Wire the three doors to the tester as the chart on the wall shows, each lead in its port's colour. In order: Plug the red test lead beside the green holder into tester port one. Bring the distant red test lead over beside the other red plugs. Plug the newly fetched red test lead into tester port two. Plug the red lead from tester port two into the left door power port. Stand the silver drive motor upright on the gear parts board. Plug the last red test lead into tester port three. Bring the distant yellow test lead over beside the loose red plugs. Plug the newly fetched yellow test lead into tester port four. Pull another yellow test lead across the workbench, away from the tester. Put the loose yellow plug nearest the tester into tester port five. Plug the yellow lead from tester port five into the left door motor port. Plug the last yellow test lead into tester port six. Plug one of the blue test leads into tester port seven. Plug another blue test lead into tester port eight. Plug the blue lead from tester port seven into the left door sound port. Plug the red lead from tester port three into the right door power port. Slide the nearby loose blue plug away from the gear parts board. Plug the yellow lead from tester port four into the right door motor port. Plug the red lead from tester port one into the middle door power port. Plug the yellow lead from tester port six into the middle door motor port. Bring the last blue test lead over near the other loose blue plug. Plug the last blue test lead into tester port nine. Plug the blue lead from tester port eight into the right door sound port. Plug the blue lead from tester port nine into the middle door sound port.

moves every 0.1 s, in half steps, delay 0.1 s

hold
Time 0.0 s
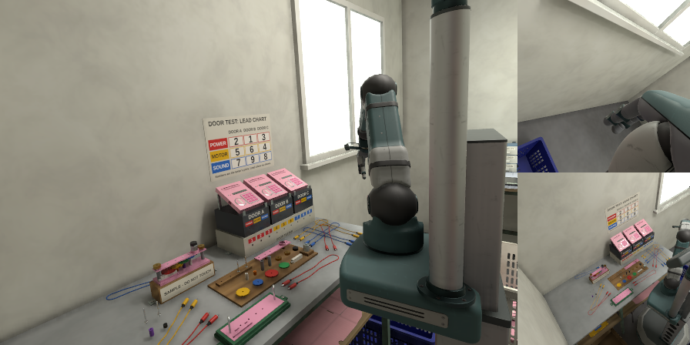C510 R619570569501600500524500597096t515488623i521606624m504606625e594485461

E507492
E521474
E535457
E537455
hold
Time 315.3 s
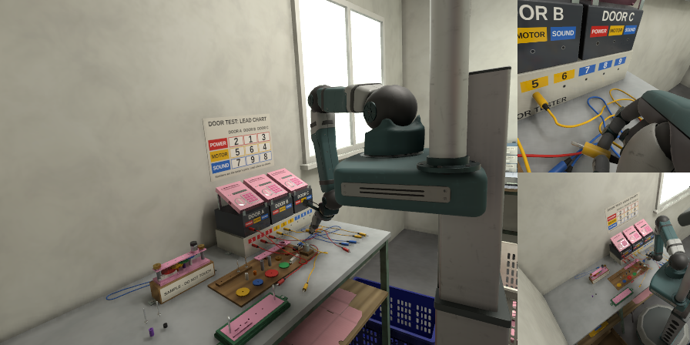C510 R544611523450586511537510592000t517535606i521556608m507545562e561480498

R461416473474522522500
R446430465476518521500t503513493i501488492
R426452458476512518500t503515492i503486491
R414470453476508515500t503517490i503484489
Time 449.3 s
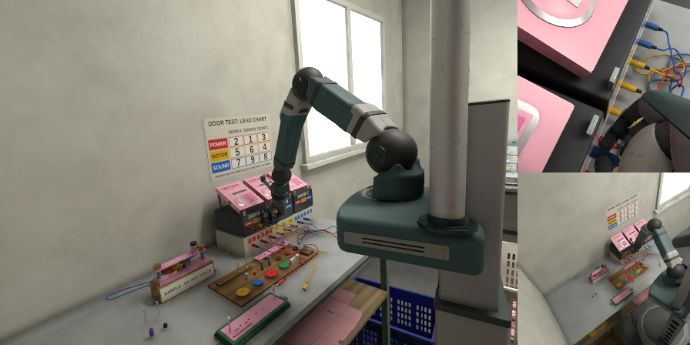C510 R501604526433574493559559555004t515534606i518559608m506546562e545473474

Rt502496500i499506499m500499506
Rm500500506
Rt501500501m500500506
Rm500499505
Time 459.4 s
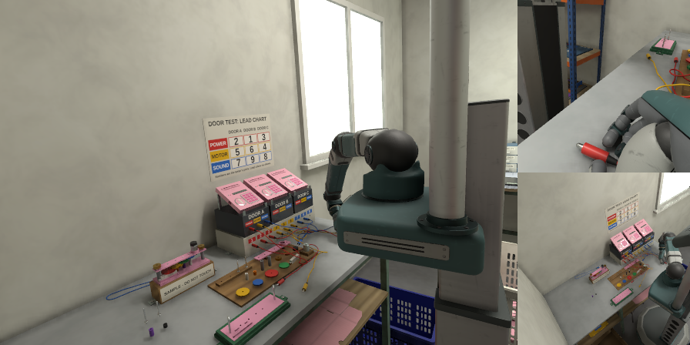C510 R590632521547581464440499420009t518530606i518565608m506543574e581528503

hold
hold
Rt500504500i501495500
hold
hold
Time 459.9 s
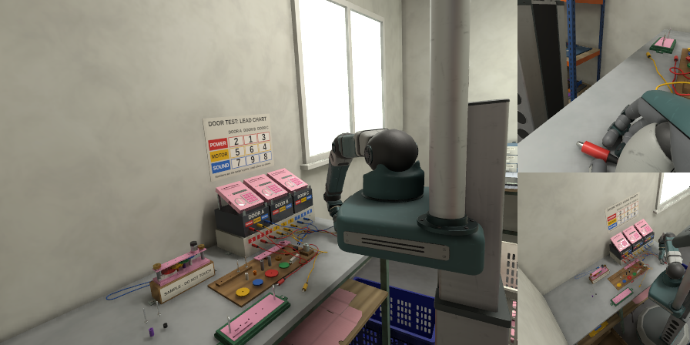C510 R590632521546581464440499420005t518532606i518561607m506543574e582528503

Rt499502501i500496501
Rt499502501i500496501
Ri500495500
Rt499499499i500499499
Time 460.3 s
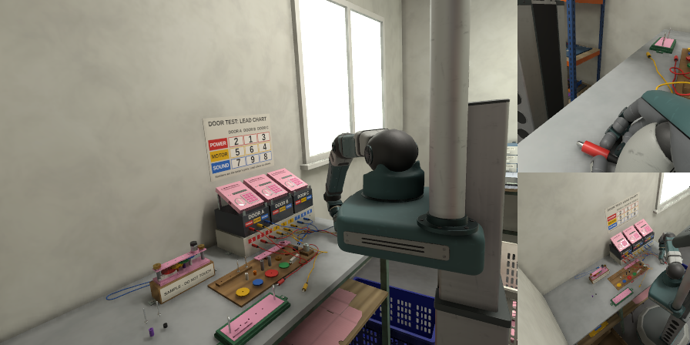C510 R590632521546581464440499420002t518534606i519558608m506543574e582528503

Rt499501498i500498498m500500499
Rt500503498i501496497m500500497
hold
Rt500505499i501495498m500500497
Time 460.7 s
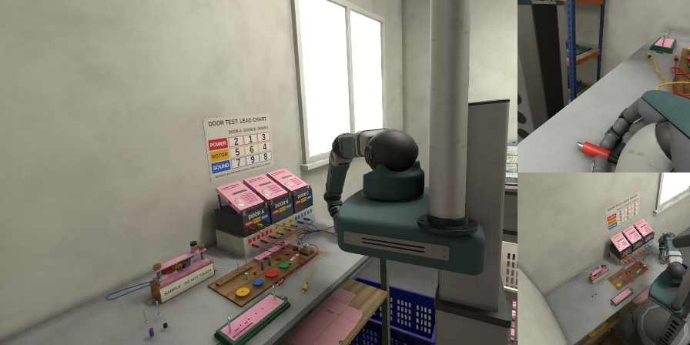C510 R590632521546581464440499420001t518534605i519557607m506543572e582528503

Rm500500497
Rm500500497
Ri501495498m500500497
R500502500
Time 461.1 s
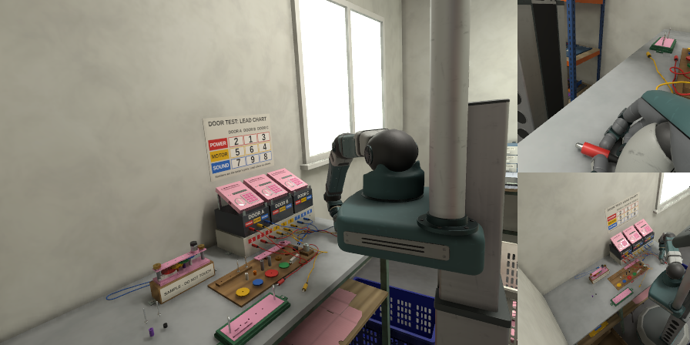C510 R590632521546581464440499420000t518535605i519557607m506544568e582528503

Rt500505498m500500497
hold
Rm500500497
hold
hold
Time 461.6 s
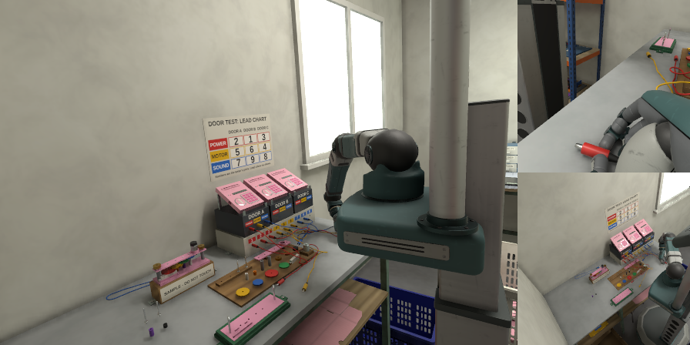C510 R590632521546581464440499420000t518535605i519557607m506544564e582528503

Rt500507497i501493496m500501499
R500500500t501513494i502487493m500501501
R500490500t502519489i504482488m500501500
R499476498502500499500
R497462500503502497500t502517491i504484490m500501499
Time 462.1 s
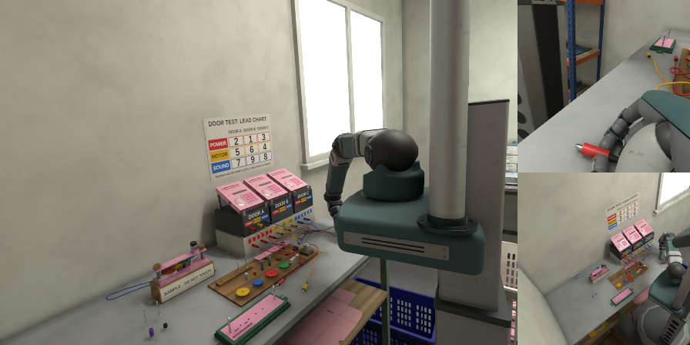C510 R590630521547581464440499420000t518535606i519556608m506545564e582526503

R497454503503506492500t502513494i503487493m500501498
R491456508510516478500t501509496i502490495
R481460514522532462500t501510495i502489493m500500499
R472460519532548448500t502513493i503487492
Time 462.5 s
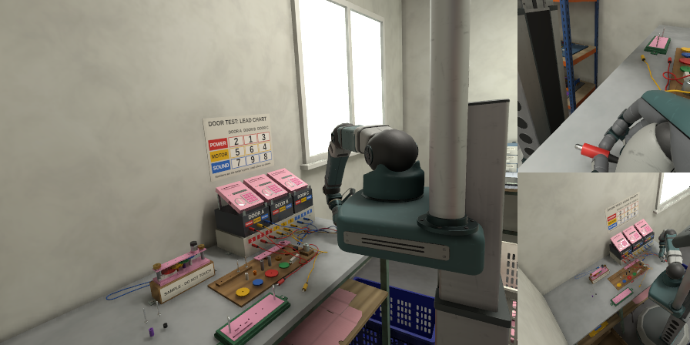C510 R588621523554576465432516429001t518535606i518556608m506546562e580514502

R466456522538562443500t502515492i503486490
R467458523541572443500t502517491i504484489m500500501
R469460525542578450500t502518489i504482487
R471464525541580456500t503520487i505480485
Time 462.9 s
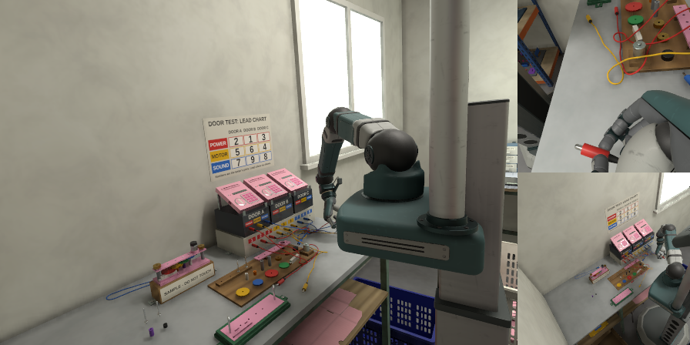C510 R582613526563564457423556470000t518535606i518556608m506546562e576499499

R471464525542584463500
R473466524540588470500
R473466524540590476500
R474472525540590481500
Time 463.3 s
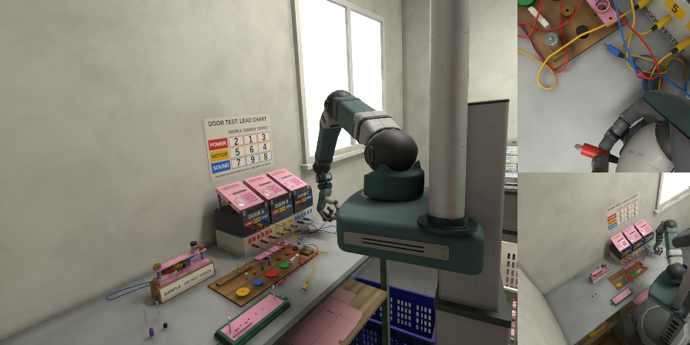C510 R574605532544566439446574541000t518535606i518556608m506546563e575486493

R477478528538592488500
R478484530537592494500
R478486530538592501500
R475488529538594507500
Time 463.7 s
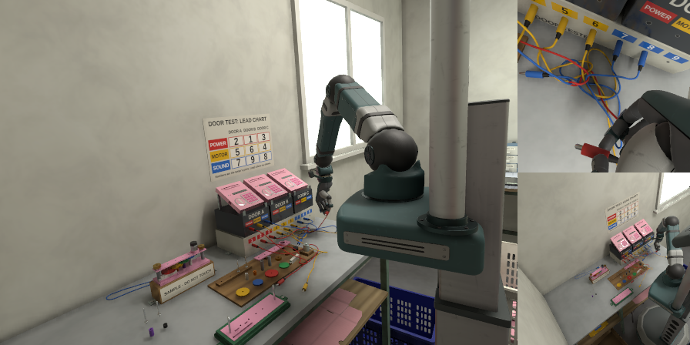C510 R567601538506581442492558581000t518535606i518556608m506546563e576476487

R474488528536594514500
R472494532537592521500
R473500536536590527500
R472502538535588534500
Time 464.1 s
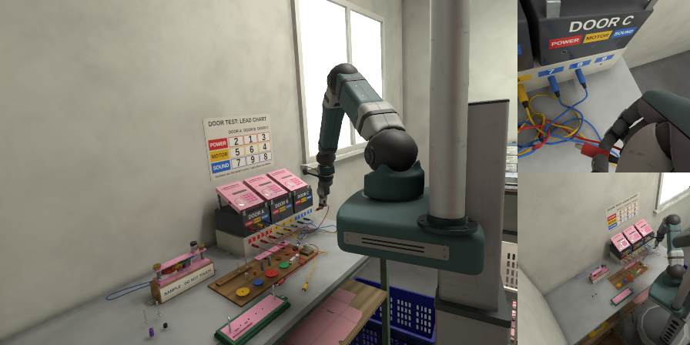C510 R561600545469590470536540584000t518536606i519556608m506546563e575470483

R472504538533582541500
R470510539527566537500
R469518538519546531500
R469520535510522518500
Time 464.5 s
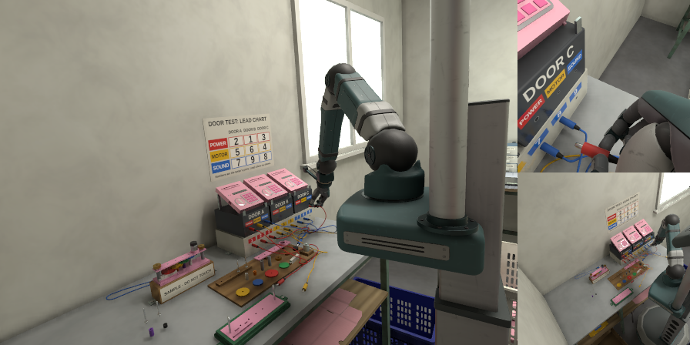C510 R554601555441580513566539564000t518536606i519556608m506546563e573474485

R475520527
R488512516t502518489i504482487
Rt502514492i504485490m500500499
Rt501510495i502489493m500500498
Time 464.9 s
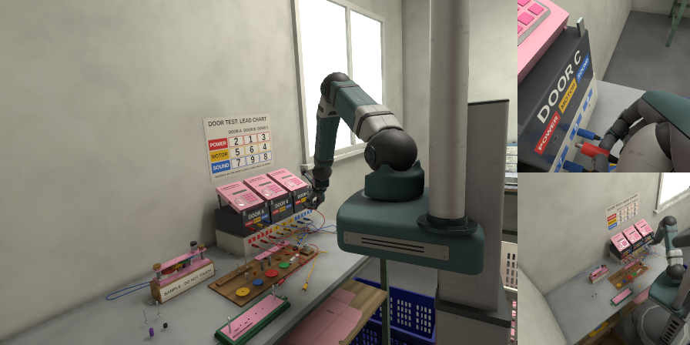C510 R549604560438576518568541561000t518535606i519556608m506546563e571477487

R499500498t501509496i502490494m500500499
hold
Ri500490493m500500501
hold
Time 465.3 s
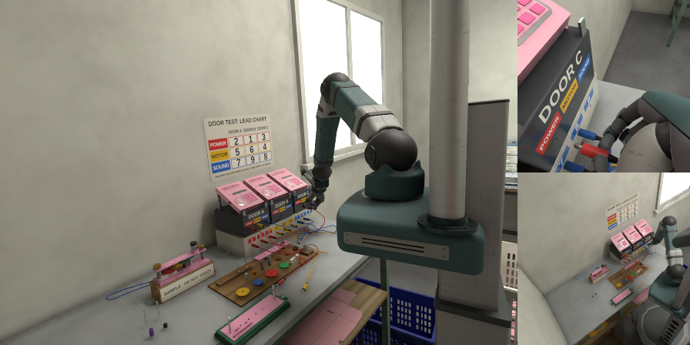C510 R549604560438576518568541561001t518535606i518556608m506546562e571477487

hold
R498500504499498498500
R495498507495498497500
R491498511489496496500
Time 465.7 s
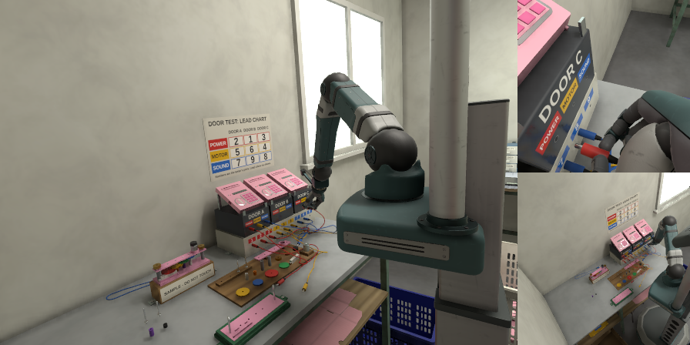C510 R549604560438577517568541561001t518535606i519556608m506546562e571478487

R489498512489496496500
R489500512490496498500
R491498511
R494498508
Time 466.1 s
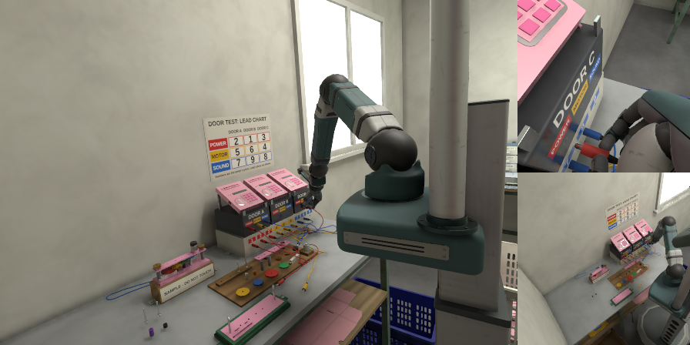C510 R547604562440579510567544560001t518535606i519556608m506546562e570479488

hold
hold
hold
R500500500501502502500
R498502501
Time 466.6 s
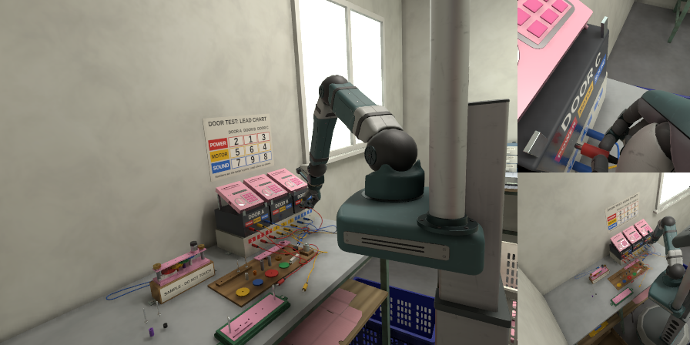C510 R546604563439579510567544560001t518535606i519556608m506546562e570479488

R497502503503500500500
R497500505
R497500505500500500500
R495500504
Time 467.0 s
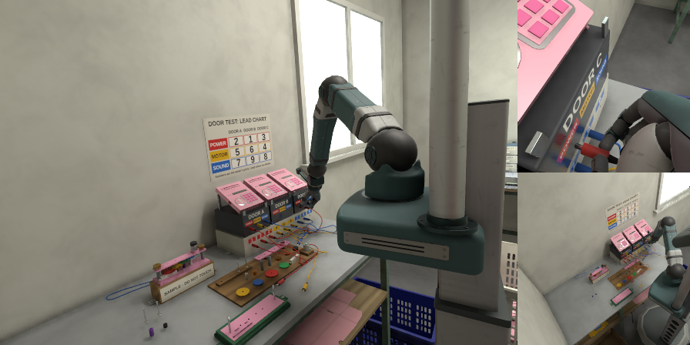C510 R546604564439579511567544560001t517535606i519556608m506546562e569480488

hold
R497500503
Rt502512494i502488493
Rt503514492i503487491
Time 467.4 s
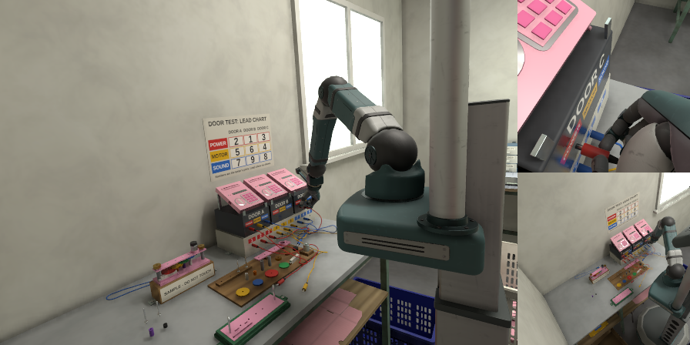C510 R545604564439578511567544560001t517535606i519556608m506546562e569480488

Rt503516491i503485489
Rt503518490i502483487
Rt504519488i504482486
Rt504520488i505481486
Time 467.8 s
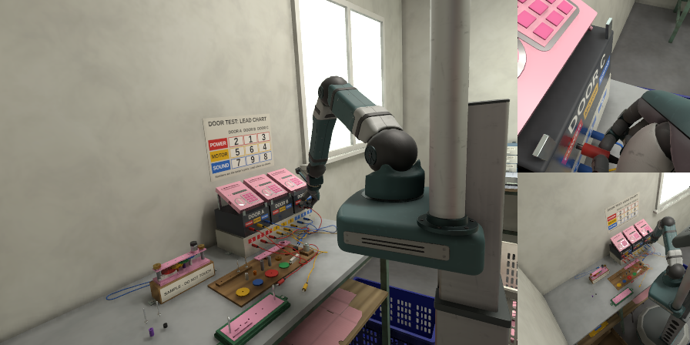C510 R545604564439578511567544560001t517535606i519556608m506546562e569480488

R500500503497500500500
R495496507487502498500
R492494509483502499500
R491496511492500499500
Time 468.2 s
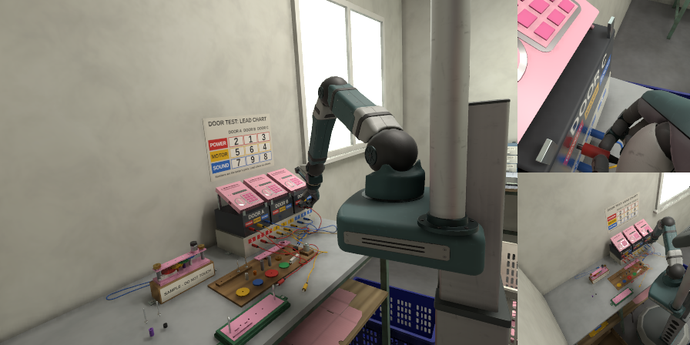C510 R545604564440579506568547556000t517535606i519556608m506546562e569480489

R489500512501500502500
R488502513507500502500
R488502513510500502500
R489502512510498502500
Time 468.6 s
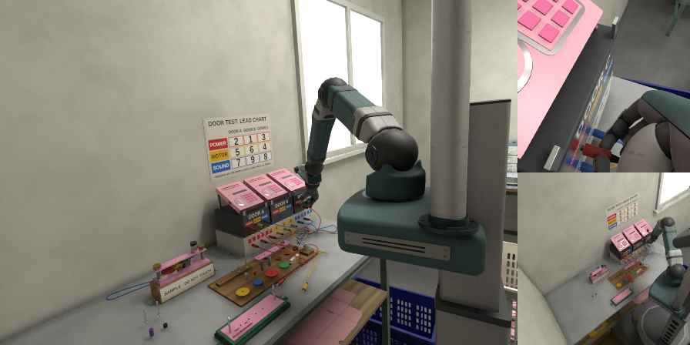C510 R544604566439578509567546558000t516535606i519556608m506546562e568481489

R494500508507500502500
hold
hold
R497498505502498499500t504517490i504483488
R498498504t502508497i502492496
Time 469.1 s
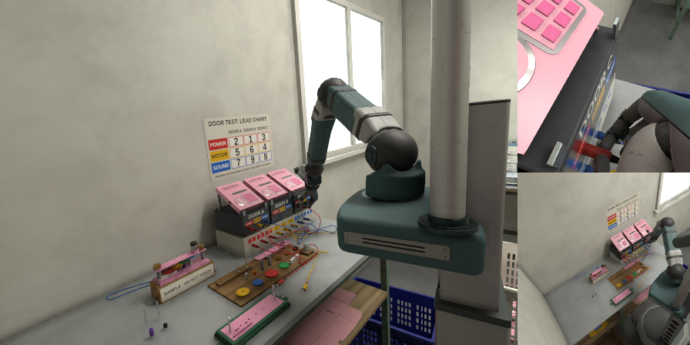C510 R543604566438578511567545559000t517536606i519556608m506546562e568481489

R500498503t500499500i500501500
Rt500497500i500503500
Rt500495500i499505500
Rt500492500i498509499m500499504
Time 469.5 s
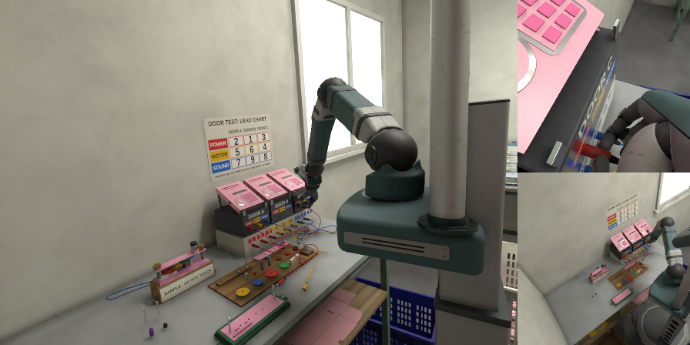C510 R543604566438578511567545559004t516533606i519558608m506546562e568481489

Rt501495501m500499506
Rt501499501i499503500m500500506
R506494498500502500500t500492500i499510500m500500506
R516484494500504500500i499509500m500499505
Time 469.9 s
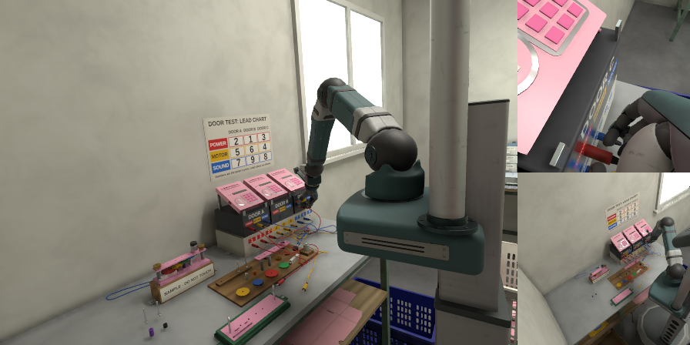C510 R543604566438578511567545559013t517528607i517566608m506545568e568480489

R528472486500506500500m500499504
R535468480500506500500m500499503
R539470474500506500500
R539472471500506500500
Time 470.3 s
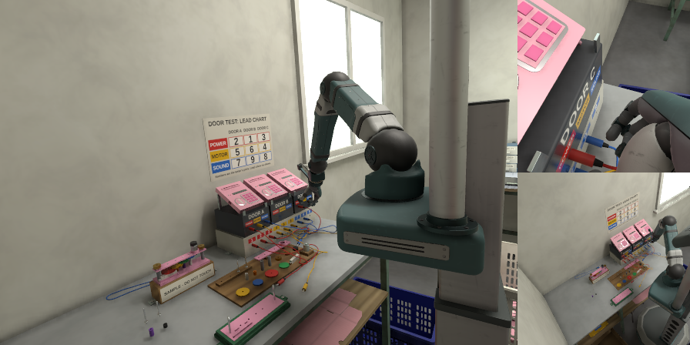C510 R551598562439578514569545556024t517520606i516575608m506543574e572474485

R538472470499506498500
R536472468499506498500
R529474464502498496500
R520478459503486492500
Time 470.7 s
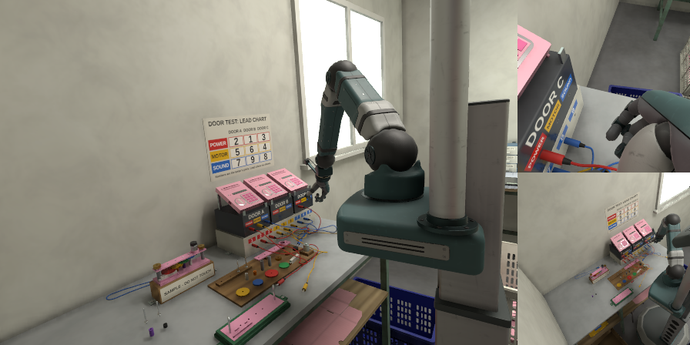C510 R558592555440578516571544555024t517520606i516575608m506543574e576467479

R501488449510460481500
R483500438515434468500
R471504433518420460500
R468504433520416456500
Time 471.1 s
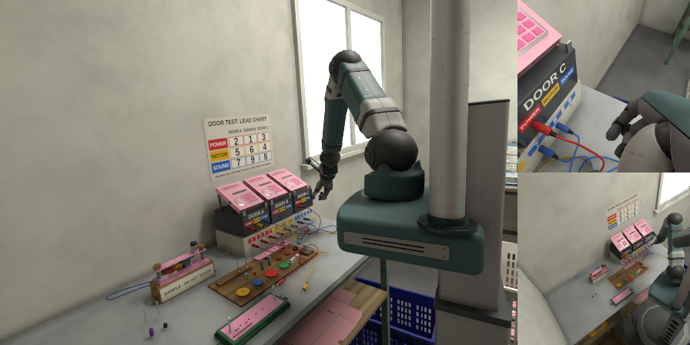C510 R557591543454589502550524583024t517520606i516575608m506543574e575462474

R468518433523416456500
R468544433523420456500
R470574444520432462500
R476596457515448471500
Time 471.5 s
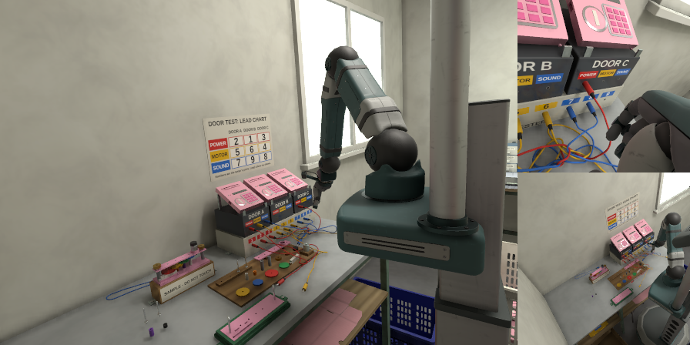C510 R553598530481598498505503600024t517520606i516575608m506543574e570464476

R484588472510466481500
R490562482506480489500
R494532490503490495500
hold
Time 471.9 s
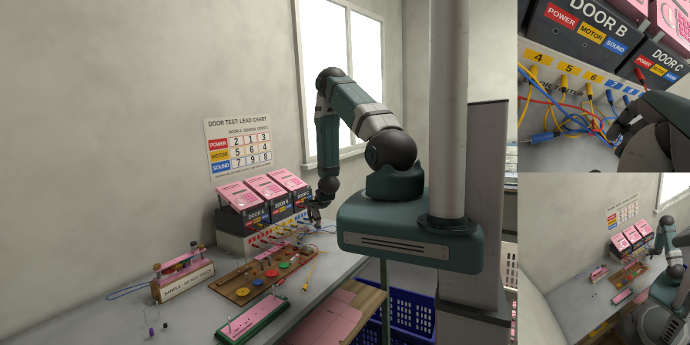C510 R550614525494600502482497598024t517520606i516575608m506543574e565475485

hold
hold
R496502493498492494500t499493505i499508506
R493508482493480485500t499489513i499512516
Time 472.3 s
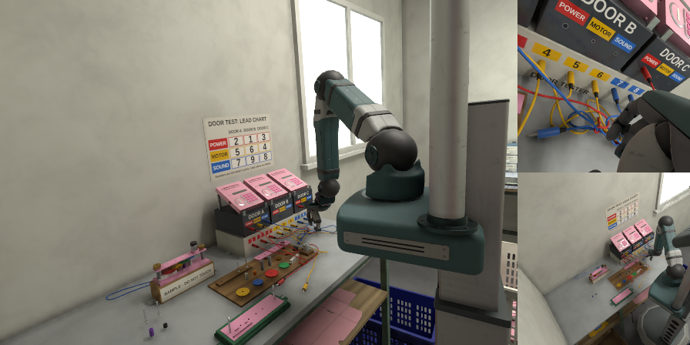C510 R550614525494600502481497598025t517519606i516575608m506543574e565475484

R487514469486464475500t499487515
R481518460484452469500
R479518457482446468500i500502502
R477516464482448470500i500502501
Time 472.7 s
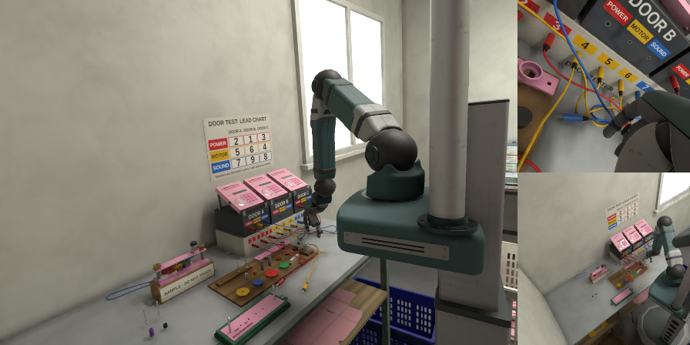C510 R548617518514599494455512589045t515506622i515587623m506543574e561475483

R470514487487462482500t500499501
R464510510493478492500
R462508523497490497500
R464506526500494500500
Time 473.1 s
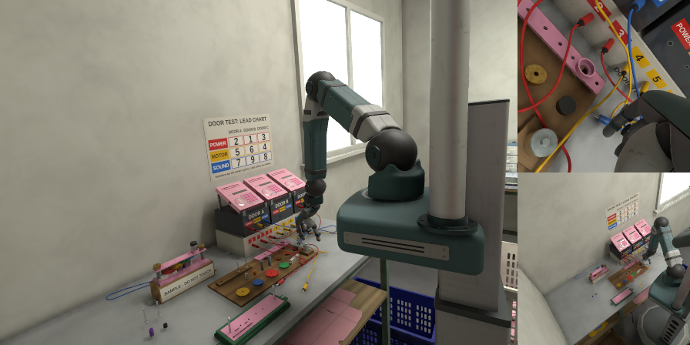C510 R543620517528596492438524574047t515505623i515589624m506543574e556477483

R470512523500496500500
R478518517
R490520506498502501500
R502518496500506503500
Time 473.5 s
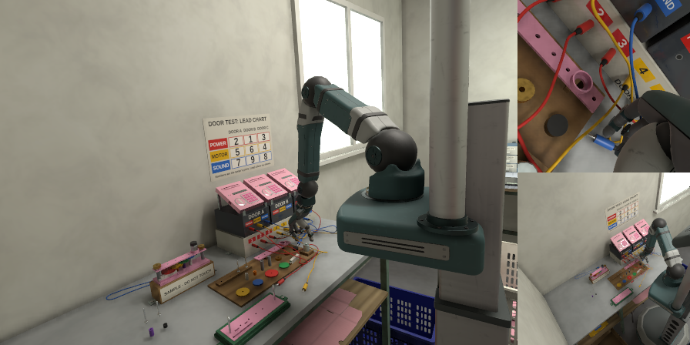C510 R537623521528596492436525573047t515505623i515589624m506543574e554481484

R514510485498514504500
R523504477495524507500
R528500478494534511500
R531500481492540512500
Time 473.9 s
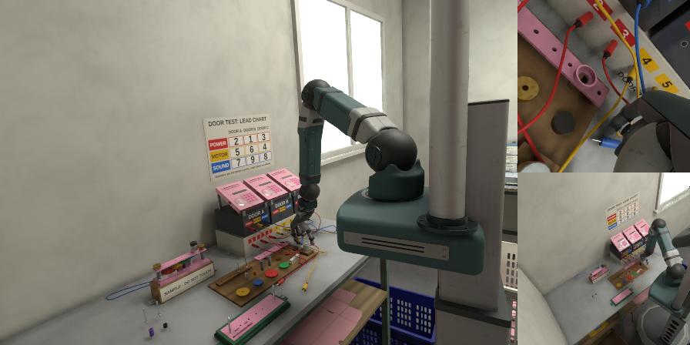C510 R541625517521597485448524582047t515505623i515589624m506543574e555481485

R535500485493546514500
R540500491495550515500
R543500497495556518500
R542500506495558518500
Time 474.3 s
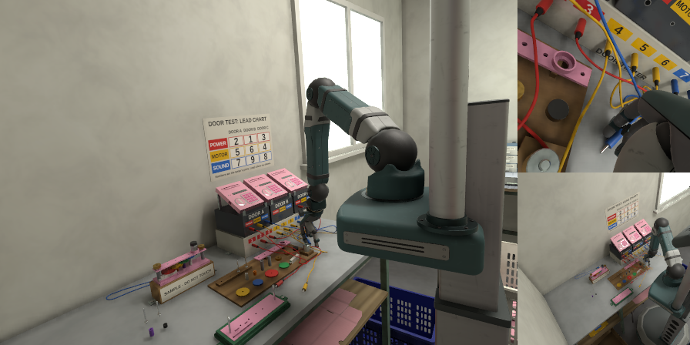C510 R547625514505597477472524593047t516505623i515589624m506543574e561480487

R540500513497556518500
R536500519499550517500
R527500519501540513500
R519500515501528510500
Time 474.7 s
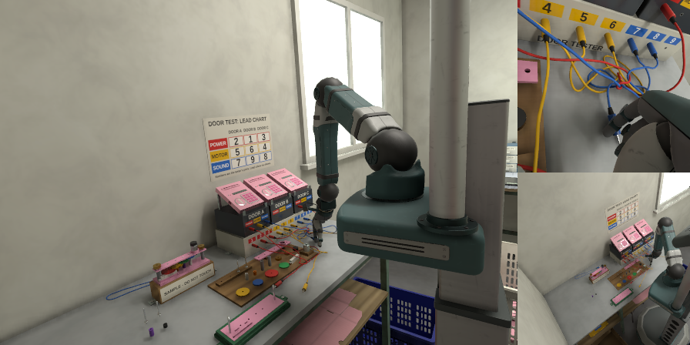C510 R554625518482596477509524596047t516505623i515589624m506543574e567481489

R511500509501514504500
hold
hold
R503500500500500500500
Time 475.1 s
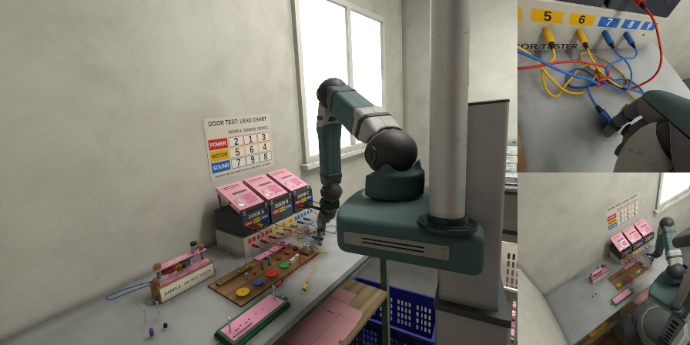C510 R555625519478595479515524596047t516505623i515589624m506543574e568481489

hold
R500500500
hold
hold
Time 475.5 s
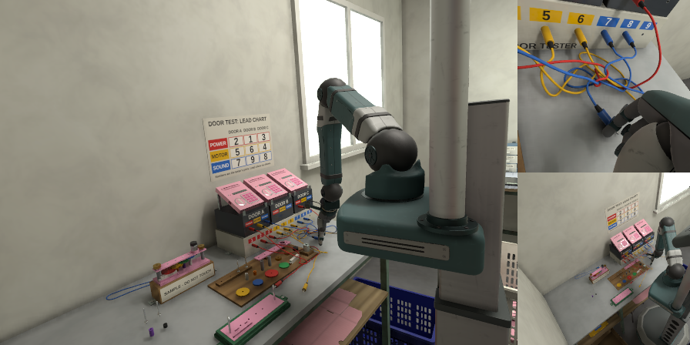C510 R555625519478595479515524596047t516505623i515589624m506543574e568481489

hold
R501484502501500502500t500500499i500499498
R502472509507502502500t500506494i500489485
R503486534522510507500t501511486i501489484
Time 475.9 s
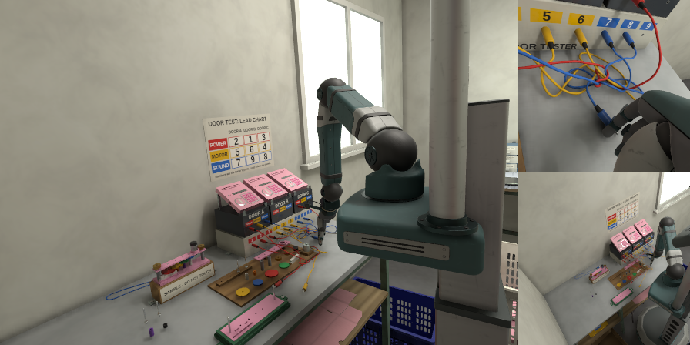C510 R555622520478596481516522596042t516507622i515584620m506543574e569479488

R507510557535516512500t500510485i501491487
R507520560536514514500t500509489i501491496
R507518547530510511500t501510495i501490499
R504510523518506505500t501510499i500495500
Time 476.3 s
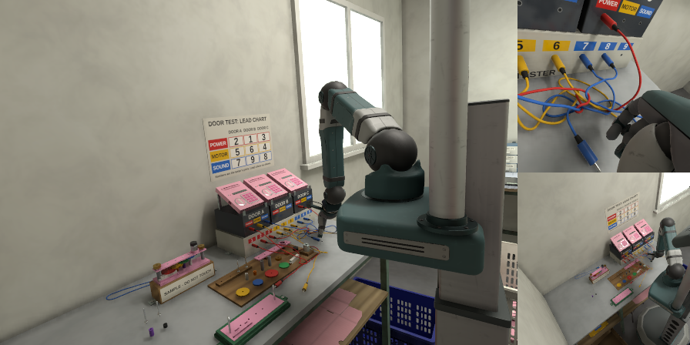C510 R556624531470595503523504597025t516518607i517572608m506543574e570487493

Rt501509500i501495500
R501500502t500500499i501496498m500500499
Rt500497500i501497500m500501500
Rt500499500
